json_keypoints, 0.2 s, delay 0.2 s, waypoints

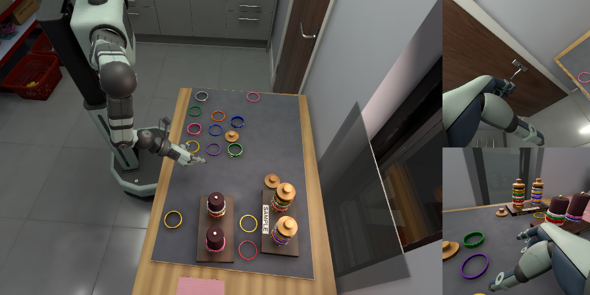R 322 -498 85, 64 36 -68, 50 -86 1, 57, tips 13 -9 104, 13 85 105, 5 37 62, -8 34 55. L 498 9 433, 0 0 -100, -100 0 0, 81, tips 13 10 103, 18 -89 104, 3 -89 105, -11 -90 102. Base. Camera 312 -1023 893, 11 55 -83, 98 -18 1
{"right": {"points": [244.9, -541.4, 166.8, 302.2, -464.6, 85.0, 340.9, -531.1, 85.8], "thumb": [12.8, -8.7, 103.5], "index": [12.6, 85.0, 105.1], "middle": [5.4, 36.6, 61.8], "ring": [-7.9, 33.8, 55.5]}, "left": {"points": [498.2, 8.3, 552.6, 447.7, 8.6, 432.6, 548.3, 8.6, 432.5], "thumb": [12.6, 10.3, 103.3], "index": [17.7, -89.0, 104.3], "middle": [3.4, -89.5, 105.3], "ring": [-10.6, -90.1, 102.1]}, "base": [0.0, 0.0, 0.000]}

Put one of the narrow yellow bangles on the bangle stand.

{"right": {"points": [234.7, -503.0, 139.4, 285.4, -421.6, 57.4, 329.4, -485.8, 57.9], "thumb": [13.0, -9.8, 103.6], "index": [12.7, 86.1, 104.7], "middle": [5.4, 36.6, 62.0], "ring": [-8.4, 33.7, 54.8]}, "left": {"points": [499.1, 8.6, 551.9, 448.7, 8.7, 431.9, 549.3, 8.7, 431.9]}, "base": [0.2, 0.2, 0.000]}
